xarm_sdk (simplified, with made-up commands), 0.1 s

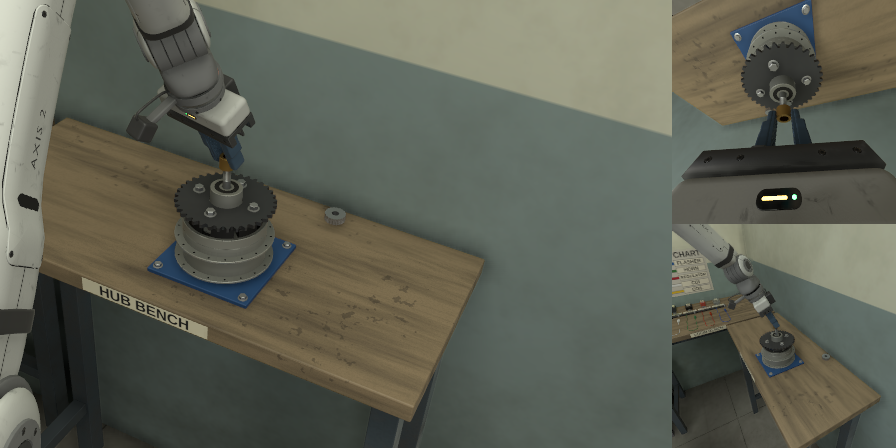R 621 261 999, 44 1 -90, -1 100 0, 20. Camera -81 -366 1581, 69 43 -59, 59 -80 11
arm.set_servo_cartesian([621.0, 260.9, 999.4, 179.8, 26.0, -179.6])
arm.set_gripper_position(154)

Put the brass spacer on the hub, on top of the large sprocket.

arm.set_servo_cartesian([621.1, 260.9, 993.9, 179.8, 26.0, -179.6])
arm.set_gripper_position(109)
